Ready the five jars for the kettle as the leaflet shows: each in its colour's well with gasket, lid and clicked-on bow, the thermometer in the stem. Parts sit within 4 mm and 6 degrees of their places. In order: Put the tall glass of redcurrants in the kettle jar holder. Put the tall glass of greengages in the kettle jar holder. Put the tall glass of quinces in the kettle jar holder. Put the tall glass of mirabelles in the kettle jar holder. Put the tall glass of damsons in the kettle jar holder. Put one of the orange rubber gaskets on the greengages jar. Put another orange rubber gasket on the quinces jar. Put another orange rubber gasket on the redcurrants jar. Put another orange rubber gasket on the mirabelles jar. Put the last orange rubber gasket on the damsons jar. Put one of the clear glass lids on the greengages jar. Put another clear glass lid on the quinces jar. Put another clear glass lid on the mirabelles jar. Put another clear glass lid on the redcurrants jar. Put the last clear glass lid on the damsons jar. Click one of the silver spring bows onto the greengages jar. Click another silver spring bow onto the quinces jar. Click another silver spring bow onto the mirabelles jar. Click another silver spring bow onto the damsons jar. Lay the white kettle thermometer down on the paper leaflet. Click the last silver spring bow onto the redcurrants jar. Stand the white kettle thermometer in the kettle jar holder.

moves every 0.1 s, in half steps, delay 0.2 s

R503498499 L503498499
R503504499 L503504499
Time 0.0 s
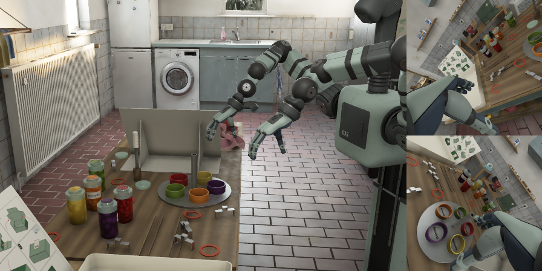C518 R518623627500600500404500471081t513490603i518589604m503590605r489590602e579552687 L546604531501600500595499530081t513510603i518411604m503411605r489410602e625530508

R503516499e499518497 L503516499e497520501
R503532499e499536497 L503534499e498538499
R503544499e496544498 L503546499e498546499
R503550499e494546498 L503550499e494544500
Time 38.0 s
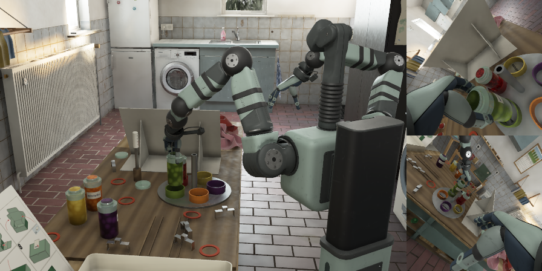C518 R575594631500600500403500524081t513490603i518589604m503590605r489590602e666556627 L474639607500600500531500405052t514495605i519430605m505430605r492463547e525544561

L501530498t500470495i499517498m501515497
L501526498
L503520499
L503514497502502501500
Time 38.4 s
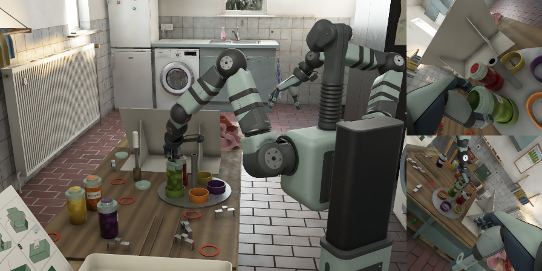C518 R575595631500600500403500524081t513490603i518589604m503590605r489590602e666556627 L473646607499600500531500405053t514495605i519430605m505430606r492463547e520546564

L503508497
L501504498
hold
L501500498
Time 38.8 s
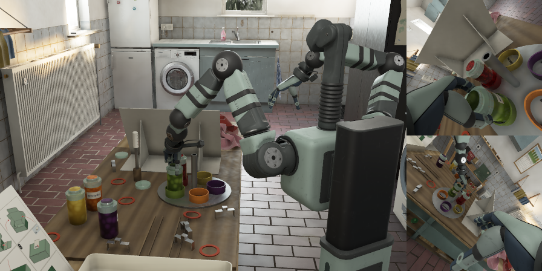C518 R575594631500600500403500524081t513490603i518589604m503590605r489590602e666556627 L474649607499600501530501405052t513495605i519430605m506430606r492463547e518548565

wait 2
L501502498t500485499i500508500m500508499
Lt500501500i500501500m500501500
Li500499500m500499500
hold
Lt500499500i499499500m500499500
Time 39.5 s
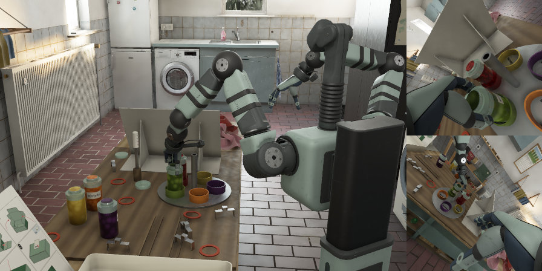C518 R575595631500600500403500524081t513490603i518589604m503590605r489590602e666556627 L474649607499600501531501405056t513497604i520429606m506429606r492463547e518548565

Lt500501500i500499500m500499500
Lt500504500i500495500m500495500
Lt500508500i500491500m500490500r500501504
L501498498i500491500m500490500
Lt500503500r500501504
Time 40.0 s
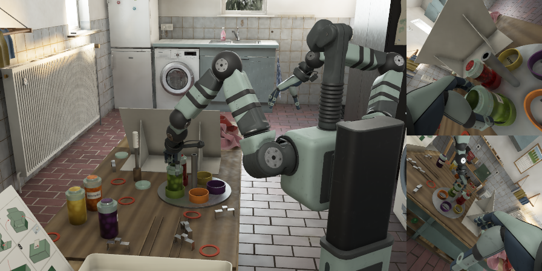C518 R575595631500600500403500524081t513490603i518589604m503590605r489590602e666556627 L474649607499600501531501405062t513500604i519425606m506426606r492463547e518548565

Lr500501504
Lr500501504
L501492498r500501504
L501482498
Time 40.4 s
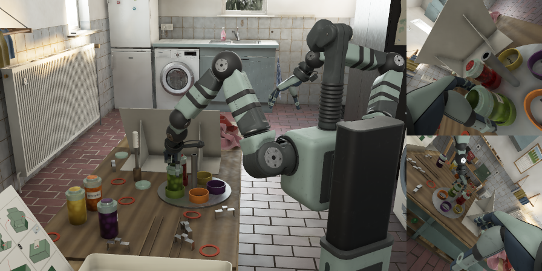C518 R575594631500600500403500524081t513490603i518589604m503590605r489590602e666556627 L473649607499600501531501405074t513504605i519417605m506417606r492465552e518548565

L501466498
L500448496500498500500i501500500
L481442483500496500500
L449450466500494500500e498496484
